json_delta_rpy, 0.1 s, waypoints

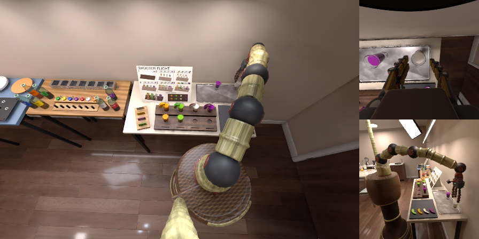R 598 -607 134, 1 0 -100, -40 -92 0, 64. Camera 37 159 1034, 40 -16 -90, -37 -93 0

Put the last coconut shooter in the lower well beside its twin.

{"arm": {"position": {"x": -0.2, "y": 0.6, "z": 0.1}, "rotation": {"roll": 0.1, "pitch": -0.1, "yaw": -0.5}}}
